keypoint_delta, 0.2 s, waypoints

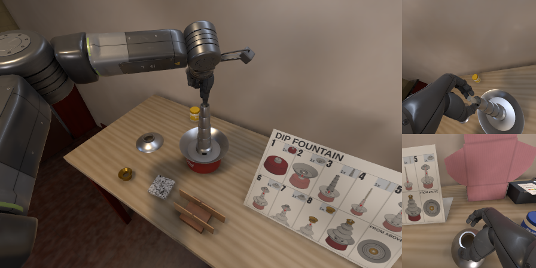R 558 599 -45, -43 75 50, 75 0 66, 60, tips 15 9 125, 24 85 125, 6 85 126, -10 40 66, -21 39 59. L 12 325 496, 0 100 3, 4 3 -100, 18, tips 15 -30 124, 24 -64 126, 7 -64 125, -10 -42 58, -22 -41 52. Base. Head 11 45. Camera 662, 0 70 71, 100 0 0

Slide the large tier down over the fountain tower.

R500500500497500497503500503t500499500i500500500m500501500r500500500l500500499 L500500500500500490500499509t500505500i500496500m500496500r500501506l501502505 B500500500
